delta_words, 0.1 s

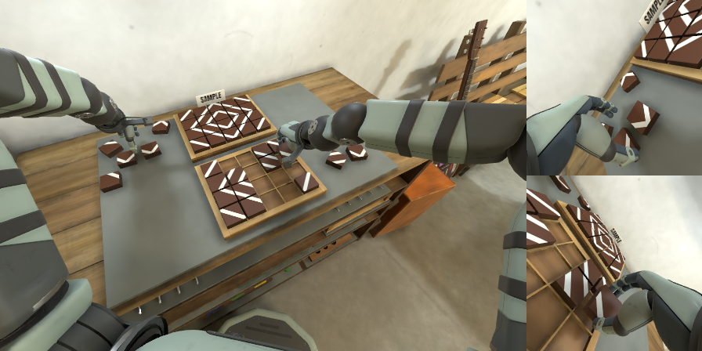R 69 439 443, 1 98 21, -46 -19 87, 45, tips 13 9 104, 20 66 105, 5 66 105, -9 36 47. L -376 438 468, -6 100 -3, 38 0 -92, 65, tips 13 0 104, 20 -78 105, 6 -78 105, -9 -34 55. Base. Camera 522, 0 79 62, 100 0 0

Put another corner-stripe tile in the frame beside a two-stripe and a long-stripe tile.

R right 0 close 14t501517498i500492499m499491498r500500500 L left 53 down 1 away 16 tipaway 2 ccw 15 tipright 1t500500500i500500500m500500500r500500500 B500500500
